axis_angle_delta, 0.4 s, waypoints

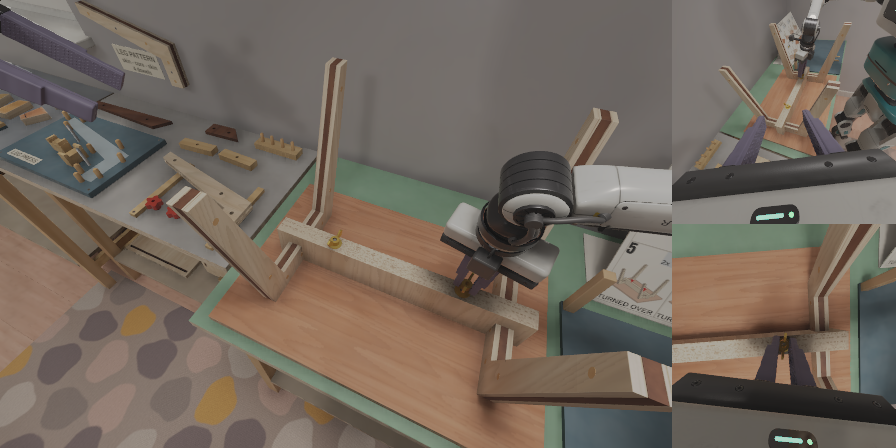R 414 -227 123, 15 -10 -98, -62 -79 -1, 17. L 513 288 411, 3 -82 -57, -100 -3 0, 66. Base. Head 0 50. Camera 147 0 594, 65 0 -76, 0 -100 0

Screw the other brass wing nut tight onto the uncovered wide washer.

right position: -0.4 0.0 -0.5; rotation: 0.01 0.05 -1.00 18.0; gripper: 0.0
left position: 0.0 0.0 0.0
base: 0.0 0.0 0.0
head: -0.2 0.0
